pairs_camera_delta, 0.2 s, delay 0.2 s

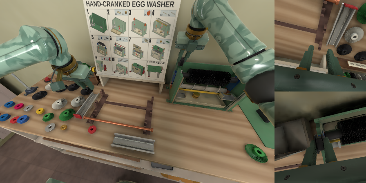R 227 -164 464, 5 49 87, 98 13 -13, 18. L -229 -23 423, 5 49 87, -98 -13 13, 31. Base. Head 11 45. Camera 454, 0 -71 -71

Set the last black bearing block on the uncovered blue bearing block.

R: position x=+0 y=+14 z=+14 rotation rx=+0.0 ry=-0.2 rz=-0.1 grip=-18 | base forward=+0 left=+0 turn_left=+0.0
